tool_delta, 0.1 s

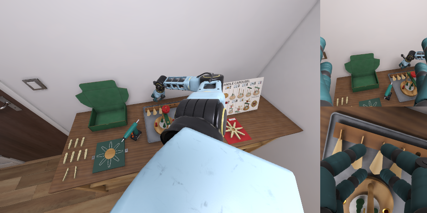R -20 623 626, -15 94 31, 87 -3 49, 16, tips 19 -16 131, 19 16 131, -19 16 131, -19 -16 131. L -326 -31 -61, -2 7 100, 100 1 2, 112, tips 19 66 131, 19 -66 131, -19 -66 131, -19 66 131. Base. Head -63 49. Camera 799, 0 76 65, 100 0 0

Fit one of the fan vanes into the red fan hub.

R499522556493503522499t499499500i500500500m500500500r500500500 L500500500500500500500 B500500500
